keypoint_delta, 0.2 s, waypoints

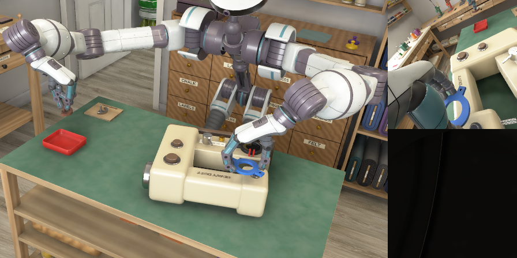R -373 713 1284, 1 100 0, 95 -1 -30, 0, tips 21 47 153, 25 68 155, 8 56 79. L 205 707 1004, -1 100 0, 99 1 11, 65, tips 21 -12 154, 34 -97 155, 9 -97 155. Base. Camera 874, 4 52 86, 100 -8 0

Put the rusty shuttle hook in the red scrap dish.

R484551502494500502502500498t502508498i501492497m500500500 L500499500485501498514501502t500488500i499506500m500506499
